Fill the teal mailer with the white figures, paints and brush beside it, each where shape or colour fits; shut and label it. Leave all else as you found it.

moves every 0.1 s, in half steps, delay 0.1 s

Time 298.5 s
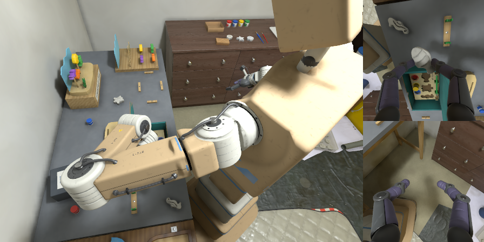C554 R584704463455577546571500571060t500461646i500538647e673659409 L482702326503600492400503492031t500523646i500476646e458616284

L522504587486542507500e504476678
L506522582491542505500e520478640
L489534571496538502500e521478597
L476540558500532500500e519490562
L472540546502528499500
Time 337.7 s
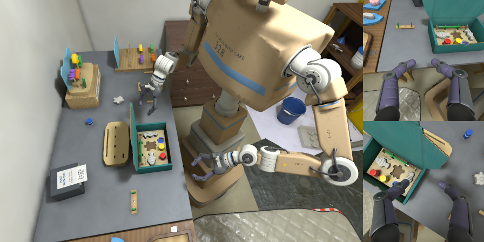C554 R467696403462586465435503576060t500461646i500538647e517672483 L529708331421561497489492599033t500525646i500475647e631645314

B497520531
B498512518
hold
hold
hold
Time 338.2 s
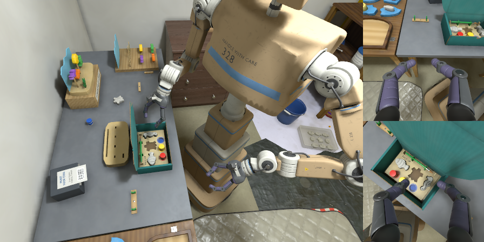C554 R475696389465586462429503570060t500461646i500538647e519672470 L542707323421561490481492598033t500525646i500475647e649645314

hold
hold
hold
hold
hold
R491498522508502498500t500503500i500496500 L510494488501492497500
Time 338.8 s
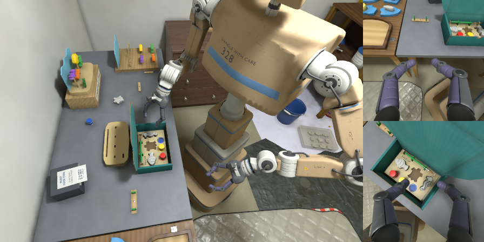C554 R475696389465586462429503570060t500461646i500538647e518672470 L542708323421561490481492598033t500525646i500475647e649645314

R481498546516506496500t500506499i500491499 L520488474502484495500
R471498567521506496500t500502500i500497500 L527486466502476490500
R462498583521506496500t500499500i500502500 L532482461503472485500
R455498591514506497500 L534478462505468479500
R448498596508504498500i500503500 L537474463506468477500
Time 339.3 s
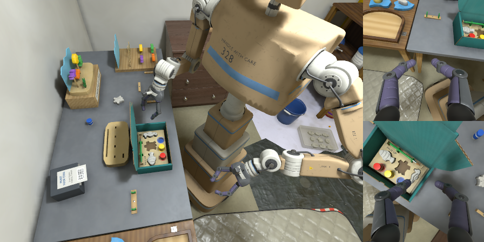C554 R469696402467591474432495573053t500464646i500533646e521672470 L548705315428567480466492594033t500525646i500475647e651642312

R446500595504504498500 L541478461502472481500
R444502592504502498500 L542486460498476483500
R440506589504502498500 L541496466496482488500e513490500
R434512586502504499500 L535504473495490494500e520494508
R430518579501504497500 L523504488495496498500e513494504
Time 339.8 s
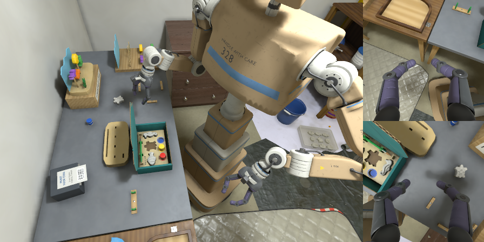C554 R454697426469593479433495574057t500463646i500536646e529672464 L559702304446577465443498582033t500525646i500475647e653636308

R427526576500502496500 Le503498501
R425534568499502498500
R426542561499504498500
R428548553501504497500
R432552546501504497500
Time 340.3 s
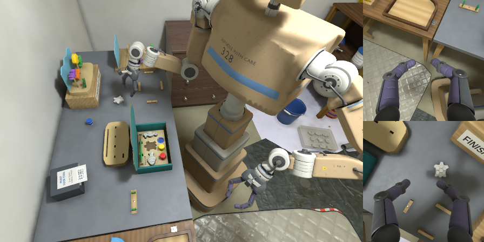C554 R435706445472593478435499576057t500463646i500536646e517670454 L562703302447576463442500581033t500525646i500475647e655635309

R443544538
R458532528500502500500
R476516515
R492504506
R499498503
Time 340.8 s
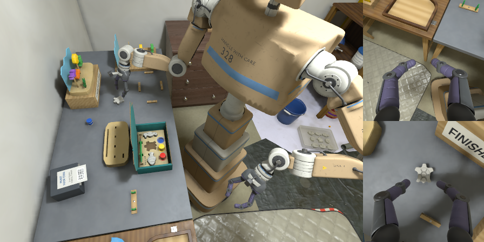C554 R422716453474594478436501577057t500463646i500536646e505667455 L561702302447576462442500581033t500525646i500475647e655635309

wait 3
L501498502
hold
R503498501 L501500502
hold
hold
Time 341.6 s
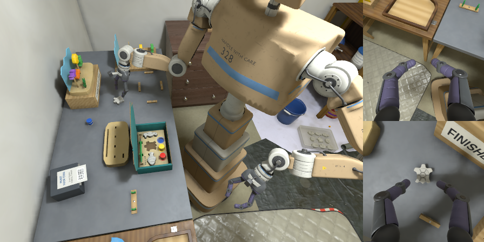C554 R422716453474594478436500577057t500463646i500536646e505667455 L561703302447576462442500581033t500525646i500475647e655635309

hold
R498512496
R495526494 L503498501
R493534495
R493538495500502500500
R495536496
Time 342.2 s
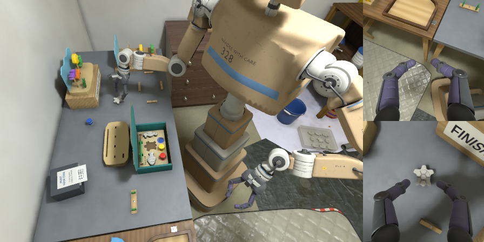C554 R421722452474594478436500577057t500463646i500536646e504666455 L562703302447576463442500581033t500525646i500475647e655635309

R496532497
R496526497
R497518499
R500508500
hold
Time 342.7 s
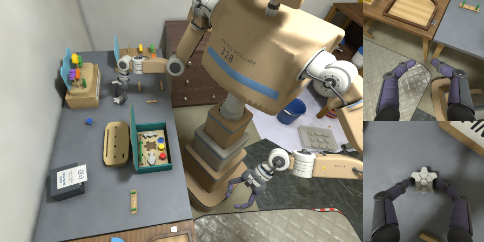C554 R420730451474594478437500578057t500463646i500536646e502666455 L562703302447576462442500581033t500525646i500475647e655635309

hold
R501498502t500505500i500495500
hold
Rt500505500
Rt500505500i500495500
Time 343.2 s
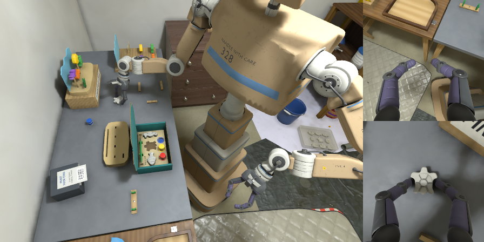C554 R419730451474594478437500578050t500467646i500533646e502666455 L562703302447576462442500581033t500525646i500475647e655635309

Rt500505500i500495500
Rt500505500i500495500
Rt500505500i500495500
Rt500505500i500495500
Rt500505500i500495500
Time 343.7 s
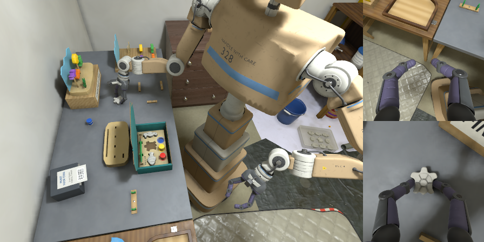C554 R419730451474594479437500578037t500474646i500527646e502666455 L562703302447576462442500581033t500525646i500475647e655635309

Rt500501500i500499500
Rt500504499i500494499
Rt500508497i500488496
Rt500512496i500483495
hold
Rt500508498i500488497
Rt500504499i500493498
hold
R501494502t500505499
R501480502
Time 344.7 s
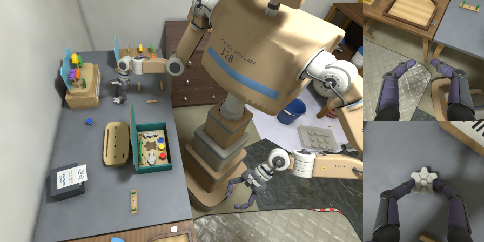C554 R419730451474594478437500578033t500476646i500525646e502666455 L562703302447576462442500581033t500525646i500475647e655635309

R503460501
R512444496
R523438488500502500500
R544440473500506500500t500507498i500491498
R564446463500508500500t500508497i500489497
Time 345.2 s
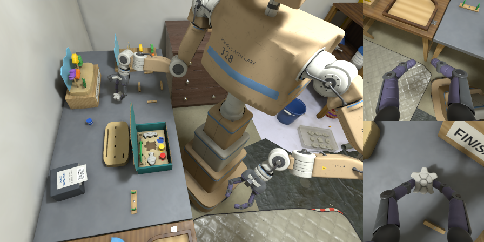C554 R423718449473594479438500578033t500476646i500525646e505667454 L562703302447576462442500581033t500525646i500475647e655635309

R580454454500510500500t500509497i500487497
R588458448500510500500t500510497i500485496
R590464443500512500500t500510497i500484495e560514550
R589466436500512500500t500511497i500483495e540510565
R583470430497514499500e507504575
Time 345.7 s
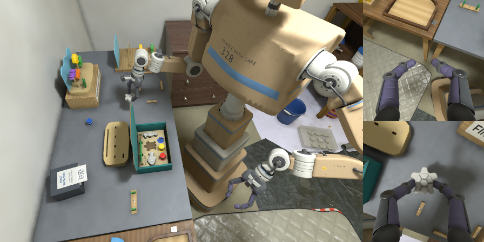C554 R445707434470594483446498584032t500477646i500525646e523672463 L562703302447576462442500581033t500525646i500475647e655635309

R580476423497516499500e473496570
R575486414497522499500
R571496410497524499500
R557508405496526497500
R545516400496524497500
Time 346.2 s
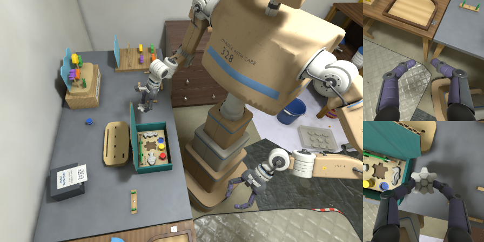C554 R465704412467594488463499593032t500477646i500525646e513670479 L562703302447576462442500581033t500525646i500475647e655635309

R533524398497518499500
R527528399499514498500
R521526406498510496500
R517522419496508497500
R513516437497506499500
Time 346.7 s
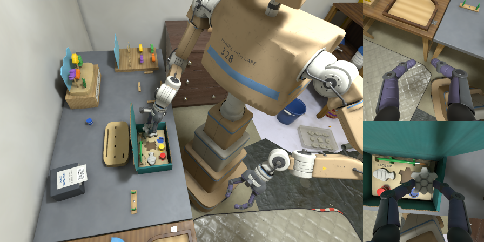C554 R473711386467594493477499597032t500477646i500525646e503667458 L562703302447576463442500581033t500525646i500475647e655635309

R511512452497504499500
R509510464
R505506475500502500500
R502502486500502500500t500509497i500486496
R501500493t500506498i500491498
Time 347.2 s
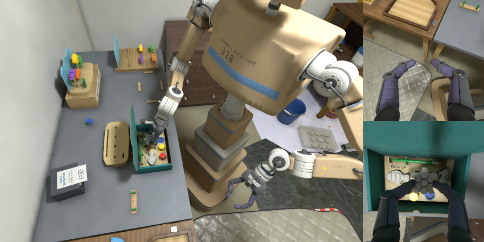C554 R475715375467594494481500598032t500477646i500525646e505664446 L562703302447576463442500581033t500525646i500475647e655635309

R502500499t500504499i500493499
R503498501
Ri500492498
hold
hold
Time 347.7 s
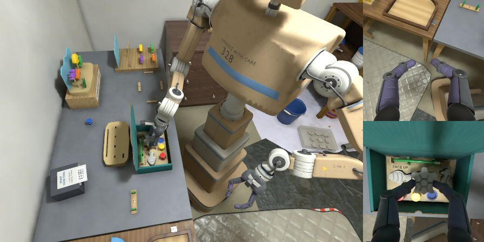C554 R475715373467594494481500598033t500476646i500525647e505663444 L562703302447576463442500581033t500525646i500475647e655635309

hold
hold
R498498505
hold
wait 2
R500512504
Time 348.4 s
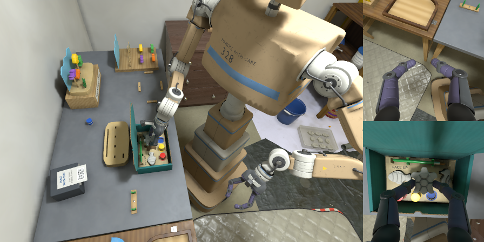C554 R475715374467594494481500598033t500476646i500525647e505663445 L562703302447576463442500581033t500525646i500475647e655635309

R498530505
R496540506
R498540505t500506498
R500534504t500507498i500490497
R500524504t500508497i500488496
